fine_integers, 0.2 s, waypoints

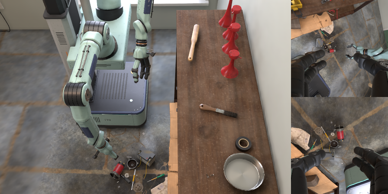R 82 -602 376, 8 16 -98, -82 57 2, 71, tips 0 -48 177, 15 46 178, -15 46 178. L 275 -302 729, -5 -60 -80, -36 -74 57, 72, tips 0 48 177, 15 -47 178, -15 -47 178. Camera 428 -1409 2081, -7 58 -81, 100 5 -5
8165,-60203,37592,-13780,26517,1547,7131,0,-4775,17660,1517,4619,17805,-1517,4593,17779,27495,-30250,72903,24554,-4798,860,7193,0,4786,17671,1517,-4657,17803,-1517,-4657,17803

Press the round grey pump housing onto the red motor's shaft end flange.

8240,-59626,31969,-14670,25944,1558,7142,0,-4803,17662,1517,4618,17783,-1517,4574,17802,27215,-30311,71593,24440,-4801,905,7202,0,4840,17695,1517,-4746,17811,-1517,-4745,17811
